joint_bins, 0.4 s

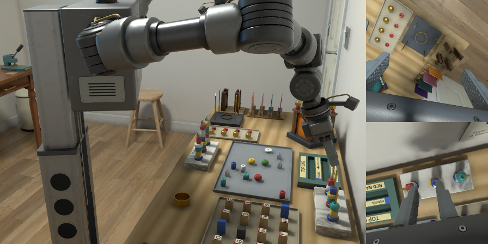R joints 106 33 -121 96 -63 -13 -8, 631 -310 158, 39 -14 -91, -34 -94 0, 26. L joints -32 135 40 116 -70 32 149, 447 380 334, 0 0 -100, 0 100 0, 110. Torso joints 747. Camera 200 -1146 592, 6 93 -36, 100 -6 0

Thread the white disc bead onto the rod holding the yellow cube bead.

120 97 137 137 122 121 150 86 129 128 128 129 128 128 129 255 128
